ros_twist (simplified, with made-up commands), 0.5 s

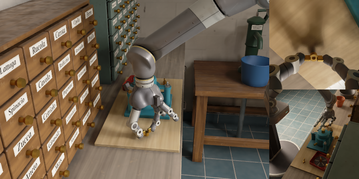R 573 167 881, -2 -3 -100, -60 -80 4, 36, tips 0 -32 176, 30 113 167, 0 28 178, -30 117 163. Camera 394 1028 1453, 22 -88 -43, -97 -24 -2

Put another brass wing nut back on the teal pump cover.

twist: {linear: {x: 0.008, y: -0.022, z: 0.113}, angular: {x: 0.00, y: 0.00, z: -0.02}}
gripper: {position: 0.022}
thumb: {thumb_x: 0.000, thumb_y: -0.011, thumb_z: 0.004}
index: {index_x: 0.000, index_y: -0.015, index_z: 0.010}
middle: {middle_x: 0.000, middle_y: 0.015, middle_z: 0.008}
ring: {ring_x: 0.000, ring_y: -0.016, ring_z: 0.010}
